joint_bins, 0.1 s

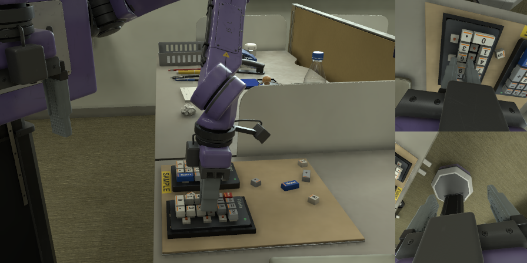R joints 152 47 47 124 -26 -93 85, 386 -175 271, 0 0 -100, 0 -100 0, 94. L joints 116 26 44 105 -50 -62 -63, 459 111 55, -6 -5 -100, -64 76 0, 17. Torso joints 689. Base. Camera 794 -404 466, -52 75 -40, 82 57 -1

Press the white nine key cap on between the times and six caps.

128 128 128 128 128 128 128 255 127 128 128 128 127 129 128 39 128 128 128 128
